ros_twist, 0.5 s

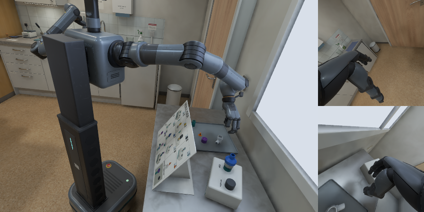R 334 -698 1002, -2 0 -100, -74 -67 1, 41, tips 17 18 123, 26 76 124, 6 76 125, -13 41 66. L 343 494 1264, 0 0 -100, -100 0 0, 96, tips 17 13 122, 29 -106 123, 6 -107 125, -18 -107 121. Base. Camera -500 -783 1526, 72 47 -50, 59 -81 8

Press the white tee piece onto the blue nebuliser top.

right_twist: {linear: {x: 0.114, y: 0.053, z: -0.097}, angular: {x: 0.01, y: 0.01, z: 0.70}}
right_gripper: {position: 0.042}
right_thumb: {thumb_x: 0.000, thumb_y: 0.000, thumb_z: 0.000}
right_index: {index_x: 0.000, index_y: 0.000, index_z: 0.000}
right_middle: {middle_x: 0.000, middle_y: 0.000, middle_z: 0.000}
right_ring: {ring_x: 0.000, ring_y: 0.000, ring_z: 0.000}
left_twist: {linear: {x: 0.000, y: 0.000, z: 0.000}, angular: {x: 0.00, y: 0.00, z: 0.00}}
left_gripper: {position: 0.096}
left_thumb: {thumb_x: 0.000, thumb_y: 0.000, thumb_z: 0.000}
left_index: {index_x: 0.000, index_y: 0.000, index_z: 0.000}
left_middle: {middle_x: 0.000, middle_y: 0.000, middle_z: 0.000}
left_ring: {ring_x: 0.000, ring_y: 0.000, ring_z: 0.000}
cmd_vel: {linear: {x: 0.000, y: 0.000}, angular: {z: 0.000}}
